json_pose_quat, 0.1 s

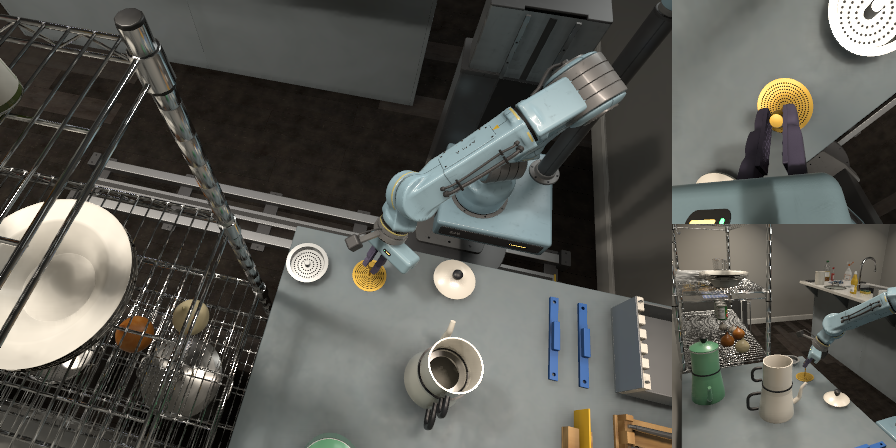R 449 -270 65, 42 -28 -87, -56 -83 -1, 12. Camera 799 -265 918, -44 -10 -89, -23 97 0
{"arm": {"position": [0.449, -0.270, 0.065], "rotation": [0.073, 0.922, -0.287, 0.249], "gripper": 0.012}}

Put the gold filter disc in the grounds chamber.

{"arm": {"position": [0.449, -0.270, 0.068], "gripper": 0.000}}
